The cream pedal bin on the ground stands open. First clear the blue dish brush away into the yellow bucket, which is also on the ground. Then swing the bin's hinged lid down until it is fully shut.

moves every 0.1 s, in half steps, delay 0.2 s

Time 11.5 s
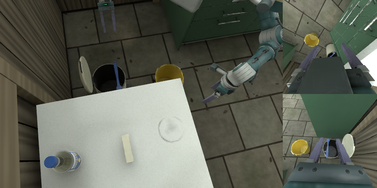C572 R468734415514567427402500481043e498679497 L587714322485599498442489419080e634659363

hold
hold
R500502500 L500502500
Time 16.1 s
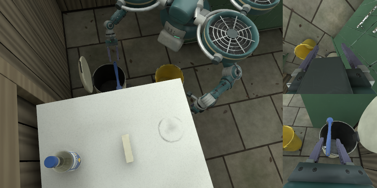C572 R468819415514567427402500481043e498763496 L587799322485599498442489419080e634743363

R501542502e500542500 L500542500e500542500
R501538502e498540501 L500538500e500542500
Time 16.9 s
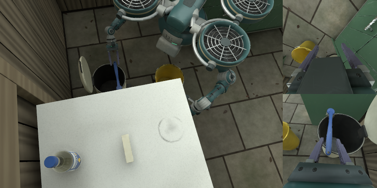C572 R468834415514567427402500481043e498778496 L587813322485599498442489419080e634759363

hold
R504516485500498500500
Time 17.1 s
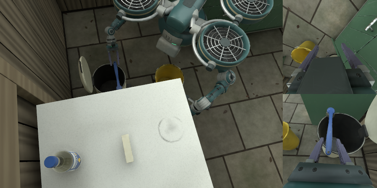C572 R468834415514567427402500481043e498779496 L587813322485599498442489419080e634759363

R509530470
R513538458500498500500
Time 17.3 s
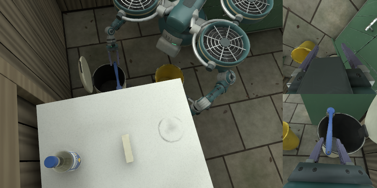C572 R468834415514567427402500481043e498779496 L587813322485599498442489419080e634759363

R513540455
R511536459500498500500
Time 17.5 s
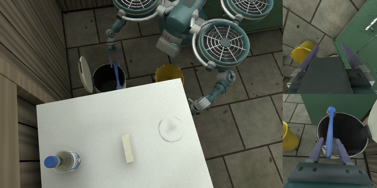C572 R469838411515567427402500480043e498781493 L587813322485599498442489419080e634759363

R508530468
R503518483
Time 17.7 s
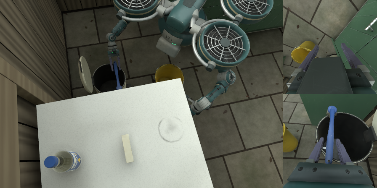C572 R471842406515567427402500480043e498783489 L587813322485599498442489419080e634759363

hold
hold
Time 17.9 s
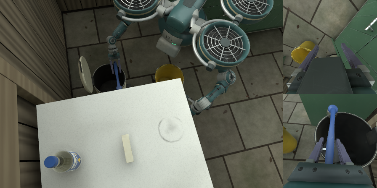C572 R472845403516567427402500479043e498785485 L587813322485599498442489419080e634759363

hold
hold
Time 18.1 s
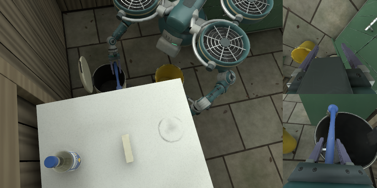C572 R472845403516567427402500479043e498785484 L587813322485599498442489419080e634759363

R500500500500500500460
R500500500500500500460
R500500500500500500460
hold
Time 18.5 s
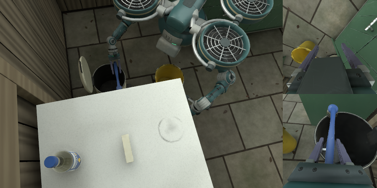C572 R472845403515567427402500479043e498785484 L587813322485599498442489419080e634759363

hold
R500500500500500500464
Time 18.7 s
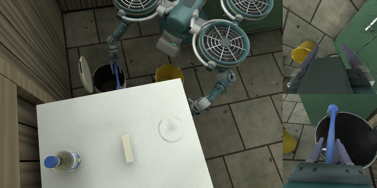C572 R472845403515567427402500479041e498785484 L587813322485599498442489419080e634759363

hold
hold
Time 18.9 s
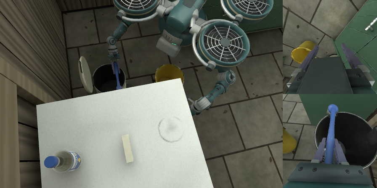C572 R471845403515567427402500479025e498785484 L587813322485599498442489419080e634759363

R500496500
R501474504
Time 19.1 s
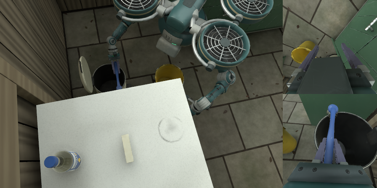C572 R471845403515567427402500479024e498785484 L587814322485599498442489419080e634759363

R505450511501500497500
R533440521506498494500
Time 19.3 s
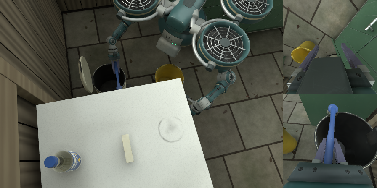C572 R472845403515567427402500479024e498785485 L587814322485599498442489419080e634759363

R566446528509496489500
R595468531512496485500e520484552 L500500500
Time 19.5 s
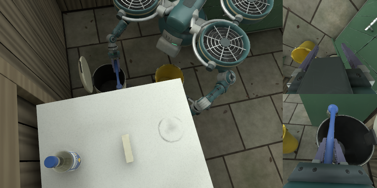C572 R472839405516567428402501479024e497783488 L587813322485599498442489419080e634759363

R609488531513496484500
R614500530513496484500
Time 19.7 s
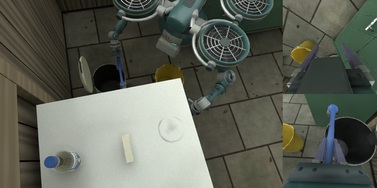C572 R480834408519570431403505478024e497780494 L586814322485599498442489419080e634759363

R614500530513494484500
R612500531515494483500
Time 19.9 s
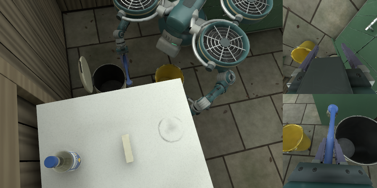C572 R492833412524572435403512478024e500779499 L587814322485599498442489419080e634759363

R610500532515496483500
R610502532515496483500
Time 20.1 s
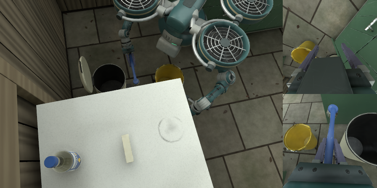C572 R504833415529574439404518477024e503778502 L587813322485599498442489419080e634759363

R613502533517494482500
R613500533518494481500
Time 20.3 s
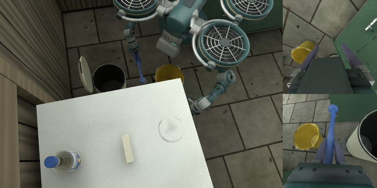C572 R515833418534576444406525477024e507778504 L587813322485599498442489419080e634759363

R612500531518494481500
R613500533520494480500
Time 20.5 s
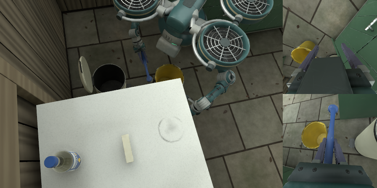C572 R529834423541577451409534477024e512779506 L587813322485599498442489419080e634759363

R614500535522494478500e549512498
R611500534521494477500e550512496
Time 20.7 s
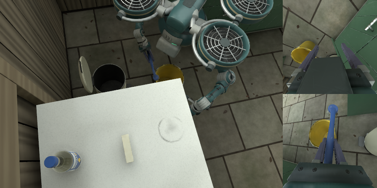C572 R538834425546577456411540478024e514779506 L587813322485599498442489419080e634759363

R606502533521494477500e546512493
R585502527518494481500
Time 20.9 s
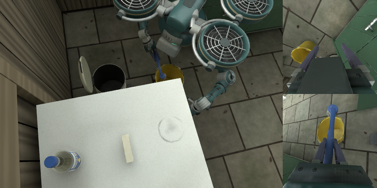C572 R550834429552577463415548480024e519780506 L587813322485599498442489419080e634759363

R564500520513496487500
R533498510507498493500
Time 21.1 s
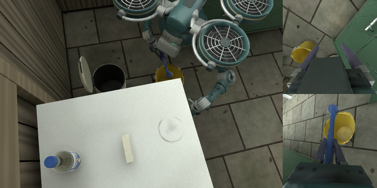C572 R561834432559575470419556482024e524782506 L587814322485599498442489419080e634759363

hold
hold
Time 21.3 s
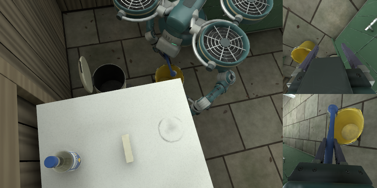C572 R567834434562574473422560483024e527782505 L587813322485599498442489419080e634759363

hold
hold
